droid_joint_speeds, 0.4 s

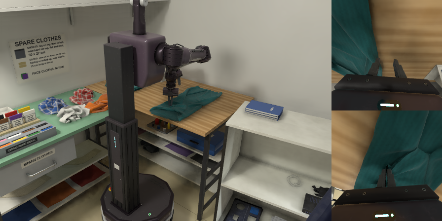R joints 83 3 -116 87 -63 -6 144, 395 34 832, 0 0 -100, 52 -85 0, 4. L joints 85 28 -105 75 -59 -14 129, 627 151 903, 34 -1 -94, 10 99 3, 38. Torso joints 790. Base. Camera -1058 -1090 1661, 70 56 -43, 63 -77 2

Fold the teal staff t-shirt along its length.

[-0.02, -0.03, -0.01, -0.04, 0.01, 0.00, -0.01, 0.94, -0.01, -0.01, 0.00, 0.00, 0.02, -0.03, 0.03, 0.65, 0.000, 0.000, 0.000, 0.000]
